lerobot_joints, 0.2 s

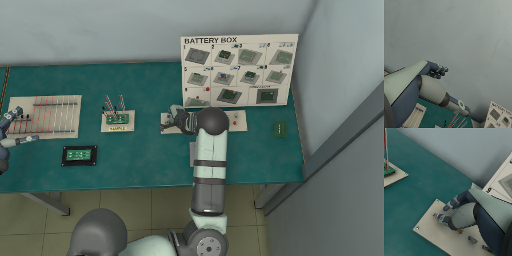R joints 118 21 -1 99 -12 19 2, 573 -261 30, 11 35 -93, 95 -30 0, 3, tips 13 31 103, 13 55 104, 5 37 61, -8 34 55. L joints 144 68 31 126 -14 13 1, 525 148 388, 29 -95 -9, -95 -28 -13, 81, tips 13 10 103, 18 -89 104, 3 -89 105, -11 -90 102. Torso joints 698. Base. Camera -4 -146 1279, 38 -14 -92, -33 -94 0
{"right_j1.pos": 118.3, "right_j2.pos": 21.5, "right_j3.pos": -0.9, "right_j4.pos": 98.8, "right_j5.pos": -12.1, "right_j6.pos": 19.0, "right_j7.pos": 1.9, "right_grip.pos": 3, "right_thumb_x.pos": 13.4, "right_thumb_y.pos": 30.5, "right_thumb_z.pos": 103.1, "right_index_x.pos": 13.4, "right_index_y.pos": 54.7, "right_index_z.pos": 104.4, "right_middle_x.pos": 5.3, "right_middle_y.pos": 36.6, "right_middle_z.pos": 61.3, "right_ring_x.pos": -8.4, "right_ring_y.pos": 34.0, "right_ring_z.pos": 54.8, "left_j1.pos": 144.0, "left_j2.pos": 67.8, "left_j3.pos": 31.3, "left_j4.pos": 125.6, "left_j5.pos": -14.0, "left_j6.pos": 13.3, "left_j7.pos": 1.2, "left_grip.pos": 100, "left_thumb_x.pos": 12.6, "left_thumb_y.pos": 10.3, "left_thumb_z.pos": 103.3, "left_index_x.pos": 17.8, "left_index_y.pos": -89.0, "left_index_z.pos": 104.3, "left_middle_x.pos": 3.3, "left_middle_y.pos": -89.5, "left_middle_z.pos": 105.3, "left_ring_x.pos": -10.6, "left_ring_y.pos": -90.1, "left_ring_z.pos": 102.1, "t1.pos": 697.8, "forward.pos": 0.0, "left.pos": 0.0, "turn_left.pos": 0.0}

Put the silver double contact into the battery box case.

{"right_j1.pos": 118.0, "right_j2.pos": 21.6, "right_j3.pos": -0.9, "right_j4.pos": 98.7, "right_j5.pos": -12.2, "right_j6.pos": 19.2, "right_j7.pos": 1.8, "right_grip.pos": 8, "right_thumb_x.pos": 12.0, "right_thumb_y.pos": 26.1, "right_thumb_z.pos": 104.6, "right_index_x.pos": 12.4, "right_index_y.pos": 53.7, "right_index_z.pos": 105.4, "right_middle_x.pos": 5.2, "right_middle_y.pos": 36.8, "right_middle_z.pos": 63.0, "right_ring_x.pos": -8.4, "right_ring_y.pos": 33.1, "right_ring_z.pos": 55.3, "left_j1.pos": 144.0, "left_j2.pos": 67.8, "left_j3.pos": 31.3, "left_j4.pos": 125.6, "left_j5.pos": -14.0, "left_j6.pos": 13.3, "left_j7.pos": 1.2, "left_grip.pos": 100, "left_thumb_x.pos": 12.6, "left_thumb_y.pos": 10.3, "left_thumb_z.pos": 103.3, "left_index_x.pos": 17.8, "left_index_y.pos": -89.0, "left_index_z.pos": 104.3, "left_middle_x.pos": 3.3, "left_middle_y.pos": -89.5, "left_middle_z.pos": 105.3, "left_ring_x.pos": -10.6, "left_ring_y.pos": -90.1, "left_ring_z.pos": 102.1, "t1.pos": 697.8, "forward.pos": 0.1, "left.pos": -0.1, "turn_left.pos": 0.0}
